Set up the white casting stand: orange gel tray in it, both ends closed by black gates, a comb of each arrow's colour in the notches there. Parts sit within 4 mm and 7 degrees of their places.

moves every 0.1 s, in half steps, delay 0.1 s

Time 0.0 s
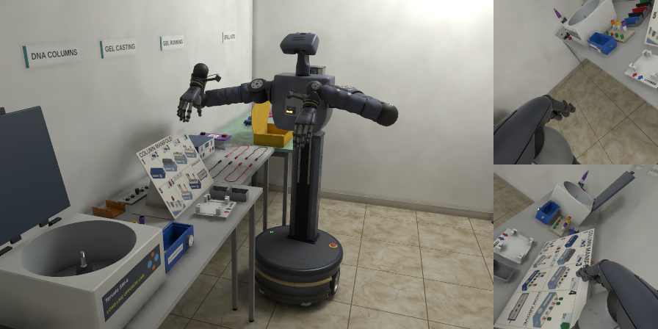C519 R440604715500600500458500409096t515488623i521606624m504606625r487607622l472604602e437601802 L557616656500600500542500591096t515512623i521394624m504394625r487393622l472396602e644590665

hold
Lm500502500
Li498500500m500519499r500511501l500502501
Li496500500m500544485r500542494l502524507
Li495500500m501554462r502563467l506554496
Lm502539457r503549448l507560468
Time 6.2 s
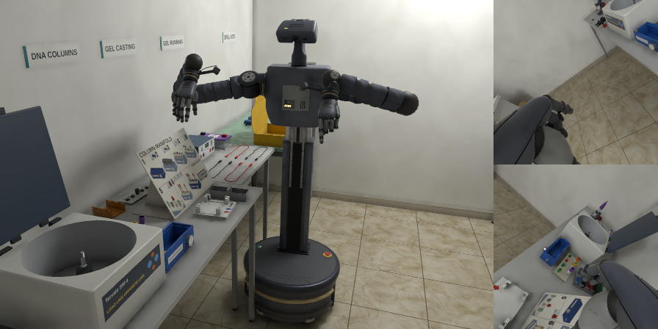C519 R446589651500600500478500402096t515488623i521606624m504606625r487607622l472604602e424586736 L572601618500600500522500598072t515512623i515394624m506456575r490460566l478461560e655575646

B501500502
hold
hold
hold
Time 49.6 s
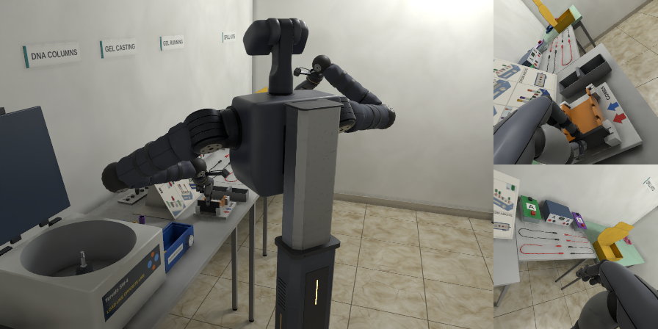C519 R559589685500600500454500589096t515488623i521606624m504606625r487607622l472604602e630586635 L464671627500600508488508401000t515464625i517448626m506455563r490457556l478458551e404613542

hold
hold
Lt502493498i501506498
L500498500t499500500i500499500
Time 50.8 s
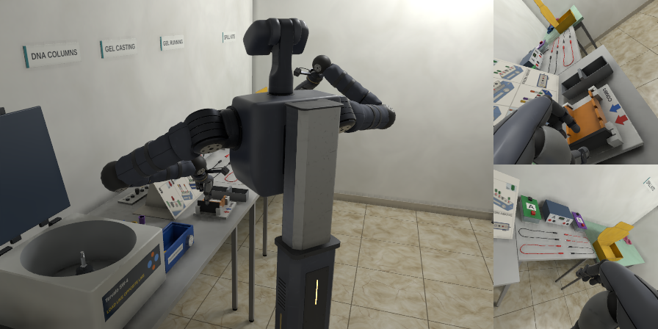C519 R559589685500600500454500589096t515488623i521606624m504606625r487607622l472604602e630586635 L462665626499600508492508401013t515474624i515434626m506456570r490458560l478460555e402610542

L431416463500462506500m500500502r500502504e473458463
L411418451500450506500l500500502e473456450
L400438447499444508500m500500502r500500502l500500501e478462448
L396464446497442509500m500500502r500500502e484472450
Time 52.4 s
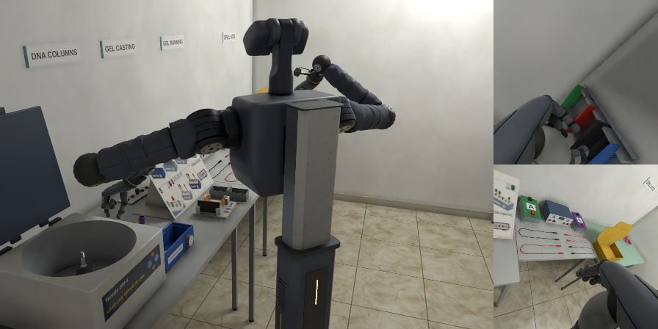C519 R559589685500600500454500589096t515488623i521606624m504606625r487607622l472604602e630586635 L379666584489596476599509491012t515472624i515434626m507457574r490460566l478461559e395597517

L481510489499490502500
hold
hold
hold
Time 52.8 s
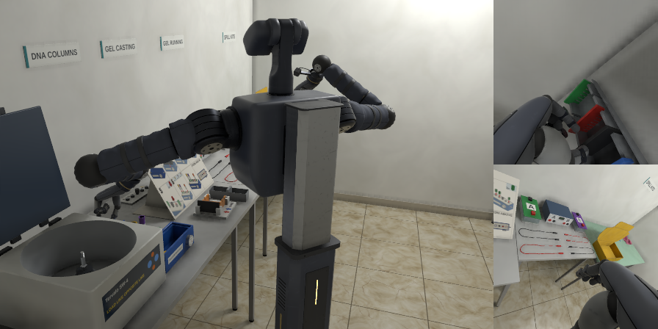C519 R559589685500600500454500589096t515488623i521606624m504606625r487607622l472604602e630586635 L376668582490596475599509495012t515472624i515434626m507457574r490460566l478461559e395598517

hold
L502510501t500497501i501506500
L502520501
L500526500t500496500i501507499
L498526499t500494500i501507500
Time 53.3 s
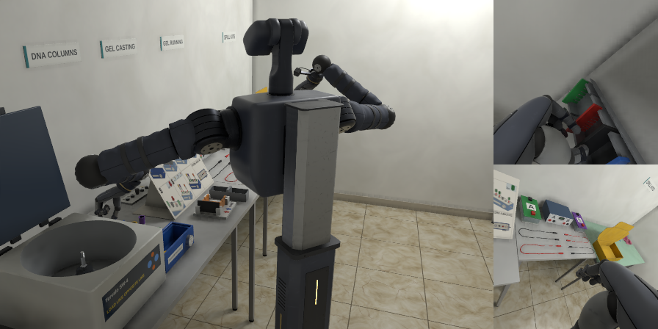C519 R559589685500600500454500589096t515488623i521606624m504606625r487607622l472604602e630586635 L376671582490596475599509495007t515470625i516439626m507457574r490460566l478461559e396599517

L500518500t500494500i500505500
L500510500t500495500i500505500
L500504500t500494500i501506500
Lt500498499i501504499
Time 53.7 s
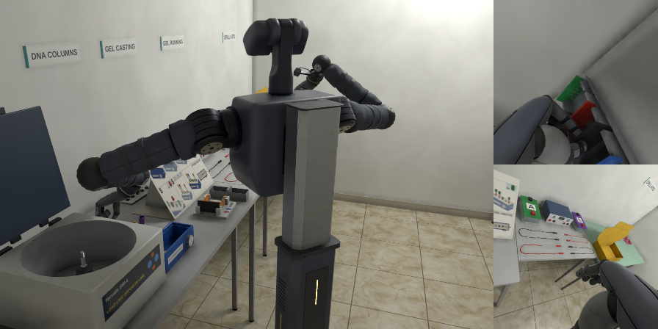C519 R559589685500600500454500589096t515488623i521606624m504606625r487607622l472604602e630586635 L376674582490596475599509495000t515464625i516445626m507457574r490460566l478461559e396601518

Lt500495498i501506498m500500499r500500499
L500498500t501490496i501509496m500500497r500500497l501500498
L500486500t501487496i501511496
L500470500t501488496m500500497r500500497l501500497
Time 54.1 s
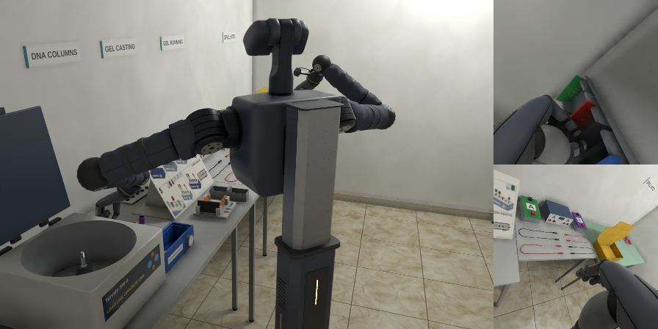C519 R559589685500600500454500589096t515488623i521606624m504606625r487607622l472604602e630586635 L376674582490596475599509495000t515463624i516446625m507457572r490460564l479461558e396600518

L504446501500502500500i502511496m500500497r500500497
L513428507498508499500m500500497r500500497l500500498
L535436521498522499500m500500497r500500497l500500498
L562454535498536499500e495486507
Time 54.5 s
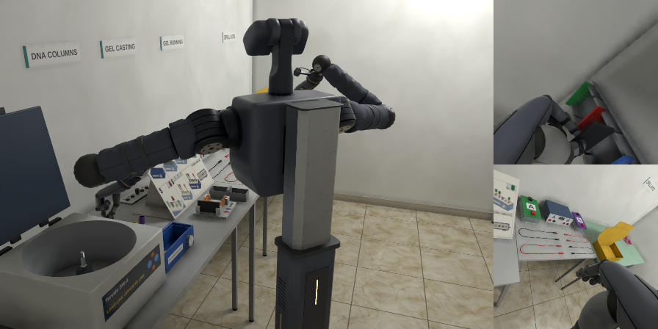C519 R559589685500600500454500589096t515488623i521606624m504606625r487607622l472604602e630586635 L378662584489596475599509490000t515462624i516446626m507457569r490460561l479460555e395596516

L588476546497550501500m500500497r500499497l500499498
L602492553497560501500
L611502552497566501500m500500497l500499498
L612502550497566501500
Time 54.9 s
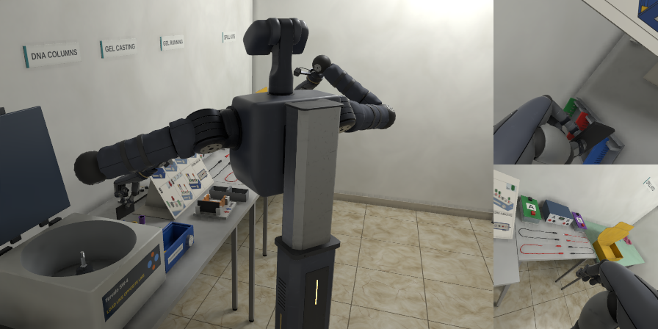C519 R559589685500600500454500589096t515488623i521606624m504606625r487607622l472604602e630586635 L397657594479596480588509453000t515462624i516446626m507456565r490460558l478459553e395598520

L612500550497564501500m500499498r500499499l500499498e504518536
L611500552499564502500e506516543
L608500553499566502500e508518543
L607502553499566502500t502489496m500499499r499498499e510518544
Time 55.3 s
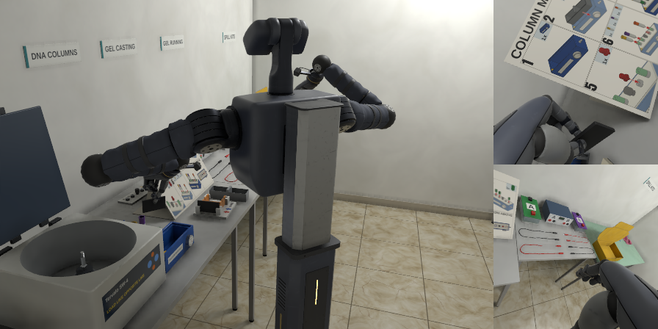C519 R559589685500600500454500589096t515488623i521606624m504606625r487607622l472604602e630586635 L421657606470595491554510417000t515462624i516446626m507455563r490459557l478458551e397602529

L605500556499564502500e512516551
L601498561499564502500e514512556
L597500568499562502500e515508560
L592500575502558501500e519506566
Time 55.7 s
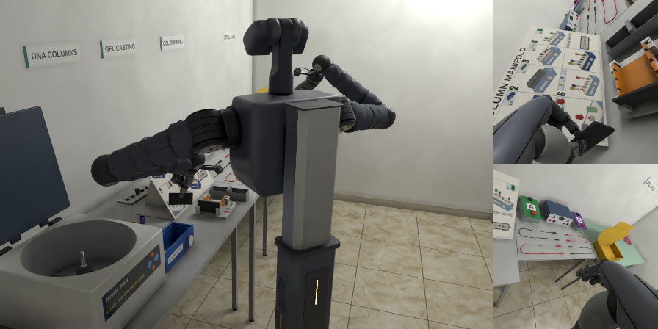C519 R559589685500600500454500589096t515488623i521606624m504606625r487607622l472604602e630586635 L444657619467594506508509401000t515462624i517446626m507455562r490457556l478458551e400605542

L586500581502544501500e527506580
L579500588500528500500
L570500595501514498500
L560500595
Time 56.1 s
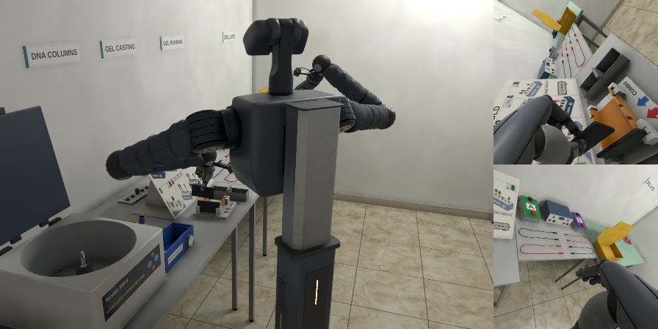C519 R559589685500600500454500589096t515488623i521606624m504606625r487607622l472604602e630586635 L462657638469594516479509403000t515462624i517446626m507455562r490457556l478458551e409608561

L542504579
L527510556
L511516529e519502524
L502516507e506502506
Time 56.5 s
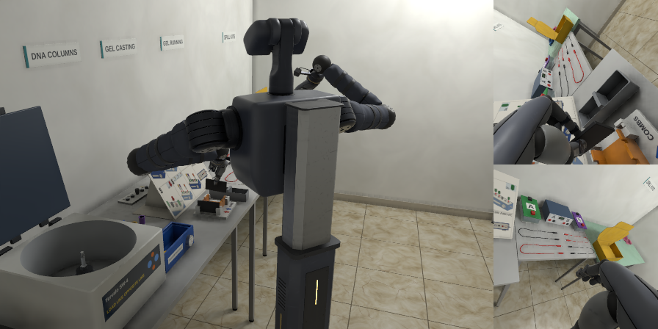C519 R559589685500600500454500589096t515488623i521606624m504606625r487607622l472604602e630586635 L471659653470594516479510403000t515462624i517446626m507455562r490457556l478458551e417609572

L498510499
hold
hold
hold
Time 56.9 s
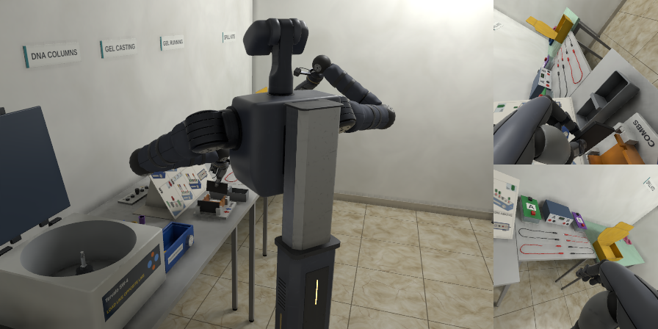C519 R559589685500600500454500589096t515488623i521606624m504606625r487607622l472604602e630586635 L471661653470594516479510403000t515462624i517446626m507455562r490457556l478458551e417610571

L500502500502500501500
L498506499504500501500
L499510497
L501514498
L500514500
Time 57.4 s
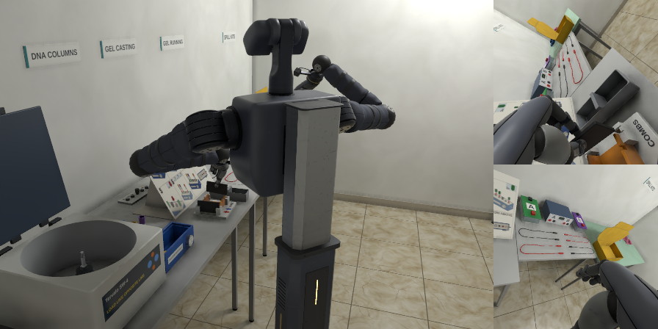C519 R559589685500600500454500589096t515488623i521606624m504606625r487607622l472604602e630586635 L471662653469593518479512403000t515462624i517446626m507455562r490457556l478458551e417611570

L501512498
L501508498
L503506499
L503506499
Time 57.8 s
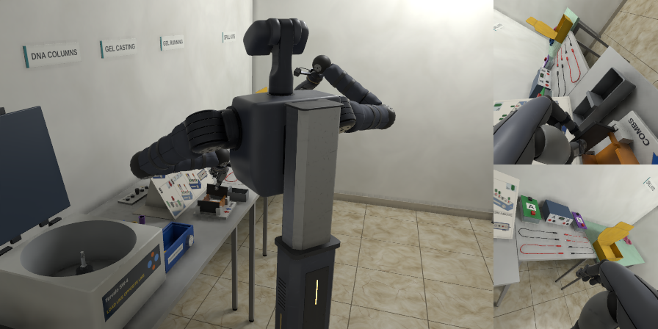C519 R559589685500600500454500589096t515488623i521606624m504606625r487607622l472604602e630586635 L471665653469593518479512403000t515462624i517446626m507455562r490457556l478458551e418612570

L501510498501500498500
L496516501499498491500
L490520503497498484500
L491522501498500489500
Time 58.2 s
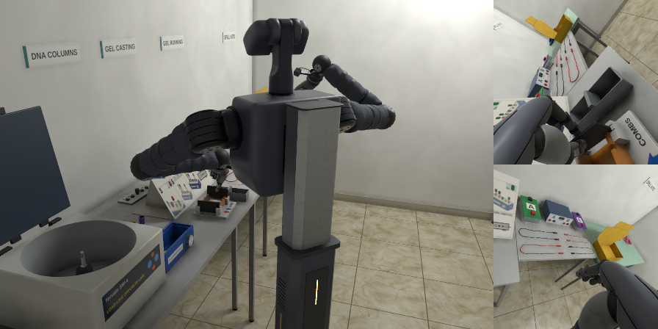C519 R559589685500600500454500589096t515488623i521606624m504606625r487607622l472604602e630586635 L471668653473595517480512403000t515462624i517446626m507455562r490457556l478458551e417614568

L496522499
L501514498
hold
hold
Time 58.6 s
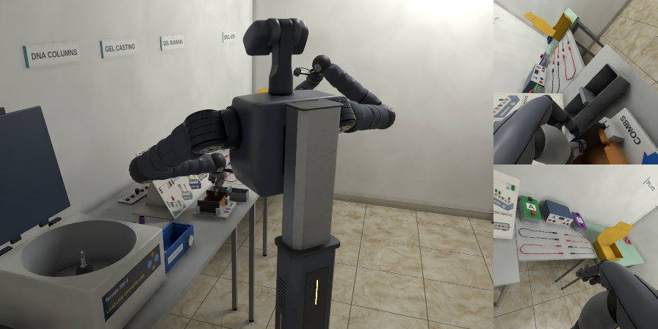C519 R559589685500600500454500589096t515488623i521606624m504606625r487607622l472604602e630586635 L470671653476596516480512403000t515462624i517446626m507455562r490457556l478458551e417615567

hold
Lt501492498i501509497
L500498500t500497499i500503499
Lt500501500i500499500
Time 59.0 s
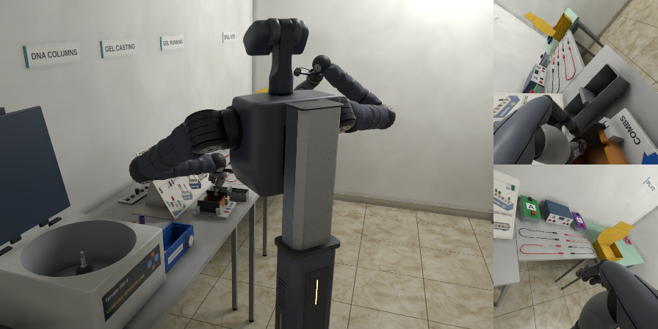C519 R559589685500600500454500589096t515488623i521606624m504606625r487607622l472604602e630586635 L470671653476596516480512403000t515463624i516446626m507455562r490457556l478458551e417615567

Lt500502500i500498500
Lt500503500i500497500
L500498500t500504500i499496500
L498488499t500508500i499490500m500501505r500502504l500501504
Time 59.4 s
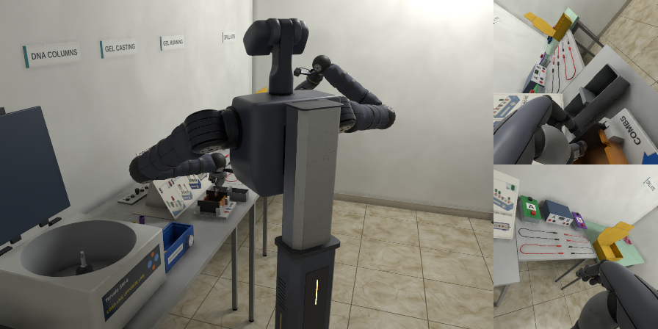C519 R559589685500600500454500589096t515488623i521606624m504606625r487607622l472604602e630586635 L470671653476596516480512403002t515466624i516444626m507455562r490457556l478458551e417615567

L494472498498498499500t500506500m500502507r500501504l500501503
L475446491499490497500m500503506r500502507l501502505e478472496
L454422481499478496500m500500505l500500503e466462488
L427408468499464496500m499500505r500501505l500499503e457460472
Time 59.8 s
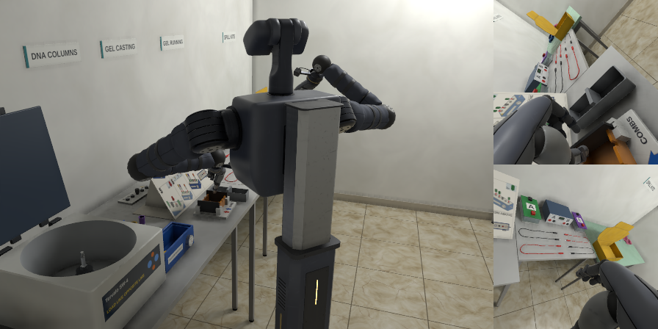C519 R559589685500600500454500589096t515488623i521606624m504606625r487607622l472604602e630586635 L467663652477596515486512402011t515472624i515435626m507457569r490459562l478460555e413610566

L407406456498454493500m499499503r500500502l500500502e455460461
L397404449499450491500m500500502r500500502e455458454
L395406444499448491500e456458450
L397422438500446494500m500500501l501500501e460462445
